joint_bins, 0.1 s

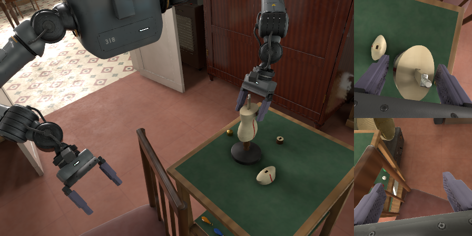R joints 16 68 -24 118 -43 -23 -98, 531 -304 230, 67 30 -68, 41 -91 0, 94. L joints 103 59 -119 108 -47 14 -117, 486 233 214, 10 -44 -89, -97 -22 0, 76. Torso joints 470. Base. Camera 1032 -280 820, -71 31 -63, 49 86 -12

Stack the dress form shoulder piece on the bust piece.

128 128 128 128 128 128 128 255 129 133 127 128 126 130 124 207 128 128 128 128
